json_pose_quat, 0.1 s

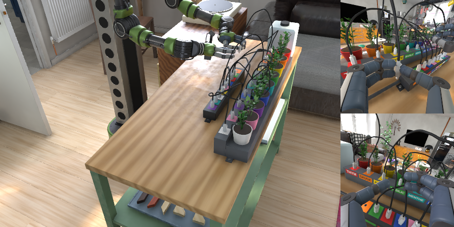R 648 -179 974, 96 26 -10, 27 -91 30, 27, tips 0 -22 129, 12 21 131, -12 21 130. L 625 -21 922, 81 -57 -11, -58 -81 -3, 7, tips 0 13 129, 12 -11 130, -12 -11 130. Base. Camera 1027 -1420 1627, -41 69 -61, 88 47 -6
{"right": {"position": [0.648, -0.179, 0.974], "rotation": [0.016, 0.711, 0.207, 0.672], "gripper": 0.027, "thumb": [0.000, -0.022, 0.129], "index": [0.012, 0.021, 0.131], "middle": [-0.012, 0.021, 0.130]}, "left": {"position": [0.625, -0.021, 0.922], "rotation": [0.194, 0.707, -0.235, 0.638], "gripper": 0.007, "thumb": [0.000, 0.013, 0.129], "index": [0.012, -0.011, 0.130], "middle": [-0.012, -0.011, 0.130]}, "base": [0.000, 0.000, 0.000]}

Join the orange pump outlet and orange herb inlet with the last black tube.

{"right": {"position": [0.625, -0.254, 0.968], "rotation": [0.038, 0.734, 0.260, 0.627], "index": [0.012, 0.022, 0.131], "middle": [-0.012, 0.021, 0.131]}, "left": {"position": [0.631, -0.049, 0.915], "rotation": [0.195, 0.706, -0.234, 0.640], "gripper": 0.000, "thumb": [0.000, 0.007, 0.125], "index": [0.012, -0.003, 0.125], "middle": [-0.012, -0.005, 0.127]}}
